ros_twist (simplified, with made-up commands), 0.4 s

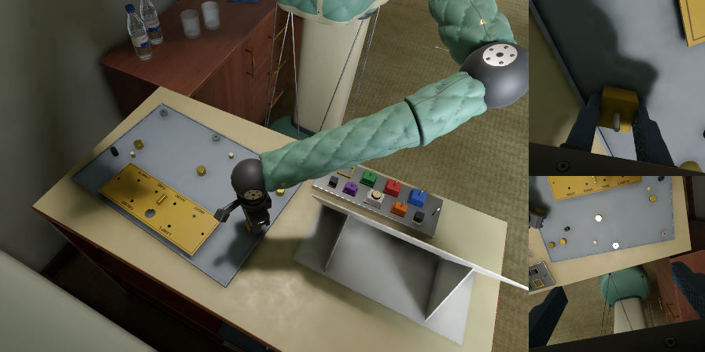R 736 -81 1364, 0 0 -100, 0 -100 0, 110. L 844 218 852, 0 0 -100, -58 -81 0, 33. Camera 1184 457 1660, -49 -30 -82, -53 85 1

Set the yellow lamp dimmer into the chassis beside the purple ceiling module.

right_twist: {linear: {x: 0.001, y: 0.000, z: -0.001}, angular: {x: 0.00, y: 0.00, z: 0.00}}
right_gripper: {position: 0.110}
left_twist: {linear: {x: 0.001, y: 0.001, z: 0.058}, angular: {x: 0.00, y: 0.00, z: 0.00}}
left_gripper: {position: 0.023}
